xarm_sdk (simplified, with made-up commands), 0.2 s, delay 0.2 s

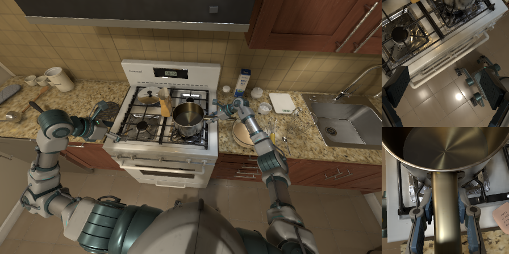R 633 18 151, 0 67 -74, 100 0 0, 31. L 335 380 351, 49 -29 -82, -49 -87 1, 96. Base. Camera 63 20 872, 56 11 -82, 20 -98 0
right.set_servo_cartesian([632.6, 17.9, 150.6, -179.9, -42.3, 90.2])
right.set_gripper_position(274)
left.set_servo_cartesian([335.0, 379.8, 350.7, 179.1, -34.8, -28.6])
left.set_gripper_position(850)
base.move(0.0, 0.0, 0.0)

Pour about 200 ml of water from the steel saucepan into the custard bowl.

right.set_servo_cartesian([629.9, 16.5, 218.1, -180.1, -46.2, 90.4])
right.set_gripper_position(0)
left.set_servo_cartesian([333.0, 379.3, 351.2, 179.2, -34.8, -28.6])
